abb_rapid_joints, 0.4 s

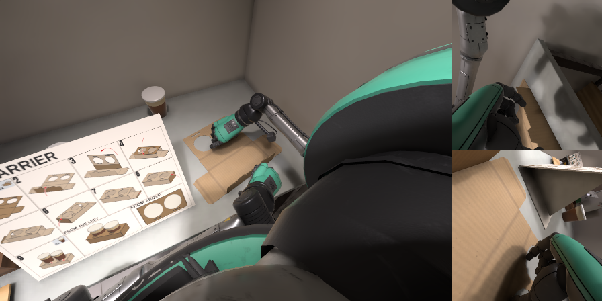R joints -1 28 7 93 69 -76 -109, 427 -290 14, 42 2 -91, -3 100 1, 41, tips 13 8 125, 14 85 126, 6 43 72, -10 40 64, -21 39 58. L joints 30 -2 -91 105 -3 -70 0, 200 -246 92, 50 0 -87, 1 100 0, 47, tips 15 -4 123, 15 -90 124, 6 -43 74, -10 -40 66, -21 -39 59. Torso joints 329. Base. Head -36 54. Camera 79 -43 593, 44 -34 -83, -59 -81 3
T_ROB_R: MoveAbsJ [-1.3,27.5,6.6,93.4,68.9,-75.7,-108.8], vmax, fine, tool0;
T_ROB_R: g_MoveTo 41.1;
T_ROB_R: Set_thumb [12.9,7.9,125.5];
T_ROB_R: Set_index [14.3,84.7,126.4];
T_ROB_R: Set_middle [6.1,43.4,71.7];
T_ROB_R: Set_ring [-9.7,40.3,63.6];
T_ROB_R: Set_little [-21.1,39.5,57.7];
T_ROB_L: MoveAbsJ [29.5,-2.2,-91.3,105.0,-3.1,-70.0,-0.4], vmax, fine, tool0;
T_ROB_L: g_MoveTo 47.3;
T_ROB_L: Set_thumb [14.9,-4.1,123.2];
T_ROB_L: Set_index [14.6,-89.8,124.0];
T_ROB_L: Set_middle [6.1,-43.1,74.0];
T_ROB_L: Set_ring [-9.6,-40.4,66.1];
T_ROB_L: Set_little [-21.0,-38.9,59.5];
Set_torso [328.6];
Set_base [0.0,0.0,0.0];
Set_head [-36.0,54.0];

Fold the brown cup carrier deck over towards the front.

T_ROB_R: MoveAbsJ [-11.6,25.6,10.6,102.6,67.6,-74.0,-106.8], vmax, fine, tool0;
T_ROB_R: g_MoveTo 53.6;
T_ROB_R: Set_thumb [14.8,-0.3,124.7];
T_ROB_R: Set_index [15.3,94.3,125.6];
T_ROB_R: Set_middle [6.1,43.4,68.7];
T_ROB_R: Set_ring [-9.7,40.3,60.6];
T_ROB_R: Set_little [-20.5,39.5,54.9];
T_ROB_L: MoveAbsJ [29.5,-2.2,-91.3,104.9,-3.1,-69.9,-0.4], vmax, fine, tool0;
T_ROB_L: g_MoveTo 47.1;
T_ROB_L: Set_thumb [14.3,-4.1,123.2];
T_ROB_L: Set_index [14.7,-89.0,124.2];
T_ROB_L: Set_middle [6.1,-43.6,73.2];
T_ROB_L: Set_ring [-9.7,-40.5,66.1];
T_ROB_L: Set_little [-20.8,-38.8,59.5];
